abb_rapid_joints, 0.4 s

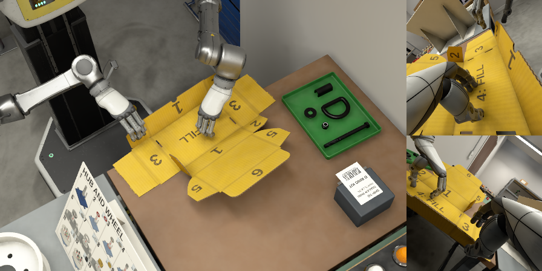R joints 13 21 -78 114 -41 -81 78, 418 17 68, 37 5 -93, 92 13 37, 50, tips 13 18 134, 25 84 136, 6 84 136, -11 84 132. L joints 8 37 -24 110 58 -68 -35, 508 233 19, 1 0 -100, -40 92 0, 50, tips 13 -18 134, 25 -87 135, 7 -83 135, -11 -85 131. Torso joints 851. Base. Camera 1428 -325 1646, -46 27 -85, 57 82 -5
T_ROB_R: MoveAbsJ [12.8,20.8,-78.0,113.9,-40.8,-80.9,77.9], vmax, fine, tool0;
T_ROB_R: g_MoveTo 50.2;
T_ROB_R: Set_thumb [13.2,17.6,134.0];
T_ROB_R: Set_index [25.2,84.1,135.6];
T_ROB_R: Set_middle [6.0,83.9,135.5];
T_ROB_R: Set_ring [-11.1,84.1,131.6];
T_ROB_L: MoveAbsJ [8.5,37.0,-23.9,110.1,57.9,-68.0,-35.0], vmax, fine, tool0;
T_ROB_L: g_MoveTo 49.9;
T_ROB_L: Set_thumb [13.3,-18.4,134.0];
T_ROB_L: Set_index [25.0,-86.5,135.5];
T_ROB_L: Set_middle [6.6,-82.6,135.1];
T_ROB_L: Set_ring [-11.2,-84.6,131.3];
Set_torso [851.4];
Set_base [0.0,0.0,0.0];

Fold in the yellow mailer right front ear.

T_ROB_R: MoveAbsJ [18.9,20.5,-74.2,110.5,-33.4,-76.8,76.3], vmax, fine, tool0;
T_ROB_R: g_MoveTo 50.0;
T_ROB_R: Set_thumb [13.1,17.2,134.1];
T_ROB_R: Set_index [25.2,84.2,135.6];
T_ROB_R: Set_middle [6.0,83.2,135.1];
T_ROB_R: Set_ring [-11.2,83.9,131.6];
T_ROB_L: MoveAbsJ [8.1,36.6,-24.1,109.1,57.7,-67.2,-35.7], vmax, fine, tool0;
T_ROB_L: g_MoveTo 34.8;
T_ROB_L: Set_thumb [13.3,-22.4,133.9];
T_ROB_L: Set_index [24.3,-82.4,135.5];
T_ROB_L: Set_middle [6.6,-82.7,135.1];
T_ROB_L: Set_ring [-11.2,-84.4,131.3];
Set_base [-0.1,0.0,0.0];
